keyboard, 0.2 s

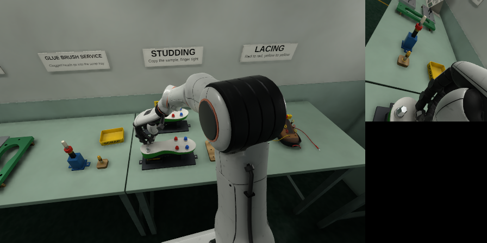R -166 618 554, 0 100 0, -96 0 29, 0, tips 21 56 176, 35 81 178, 8 69 174, -14 58 83, -30 58 75. Base. Camera 761, 0 67 75, 100 0 0

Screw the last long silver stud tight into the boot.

> e9 ring 0 1 -1 little -1 1 -3
